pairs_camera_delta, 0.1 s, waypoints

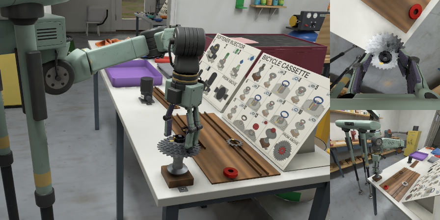R 39 67 876, -7 93 36, 75 29 -60, 68. Base. Camera 1322, 5 -93 -37

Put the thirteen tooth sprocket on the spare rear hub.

position x=+11 y=-31 z=-2 rotation rx=+0.6 ry=-6.0 rz=-2.8 grip=-1 | base forward=+0 left=+0 turn_left=+0.0
